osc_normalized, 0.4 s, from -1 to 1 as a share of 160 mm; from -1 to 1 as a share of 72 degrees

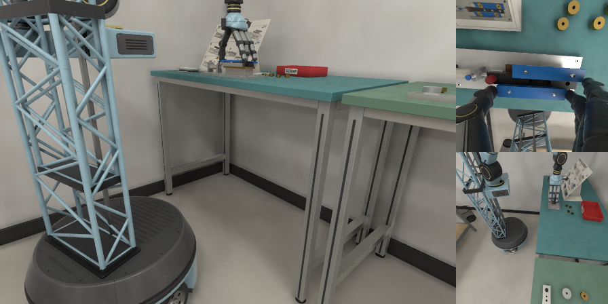R 575 -183 937, 1 0 -100, -30 -95 -1, 134, tips 0 -81 177, 30 103 173, 0 77 179, -30 101 174. Base. Camera -510 -825 951, 80 49 -35, 53 -85 1

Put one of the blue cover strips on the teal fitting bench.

[0.158, -0.233, 0.227, -0.001, -0.001, 0.014, -0.57, 0.000, 0.000, 0.000, 0.000, -0.009, 0.004, 0.000, 0.000, 0.000, 0.000, -0.021, 0.006, 0.000, 0.000, 0.000]
